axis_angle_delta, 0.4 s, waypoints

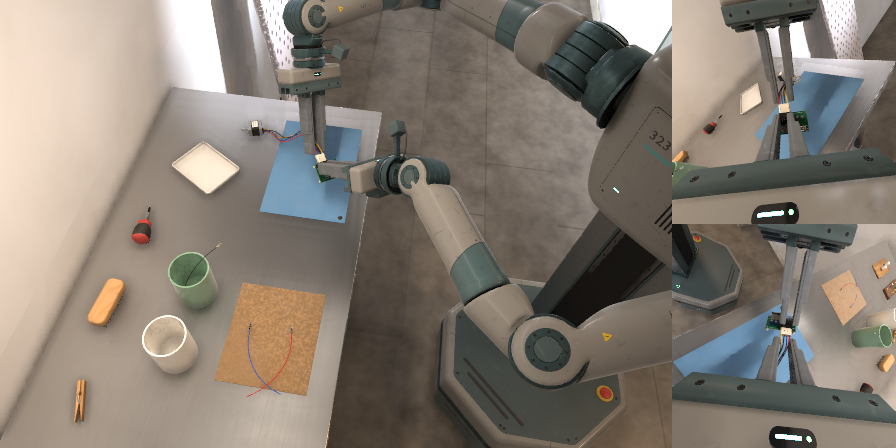R 431 -546 1008, 28 49 -82, 94 3 34, 17. L 436 -489 1001, 21 -81 -54, -94 -2 -34, 13. Camera 834 91 1851, -32 -45 -83, -81 58 0

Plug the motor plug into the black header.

right position: 0.1 0.6 -0.1; rotation: -0.98 0.13 -0.14 0.5; gripper: 1.7
left position: -0.1 -0.5 0.3; rotation: -1.00 0.06 -0.08 0.3; gripper: 0.0
